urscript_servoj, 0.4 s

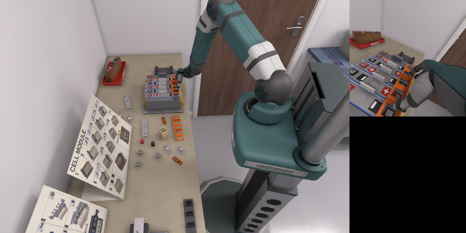R joints 48 58 107 -27 34, 470 -410 121, 36 10 -93, 27 -96 0, 51, tips 15 1 125, 15 90 126, 6 45 63. Torso joints 845. Base. Camera 244 579 936, 16 -65 -74, -97 -22 -1
servoj([0.8402, 1.0201, 1.8609, -0.4783, 0.5865])
rq_move(119)
set_thumb([0.015, 0.001, 0.125])
set_index([0.015, 0.090, 0.126])
set_middle([0.006, 0.045, 0.063])
set_torso([0.845])
set_base([0.000, 0.000, 0.0000])

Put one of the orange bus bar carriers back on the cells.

servoj([0.8433, 1.0540, 1.8456, -0.5005, 0.5838])
rq_move(159)
set_thumb([0.016, 0.015, 0.125])
set_index([0.016, 0.077, 0.126])
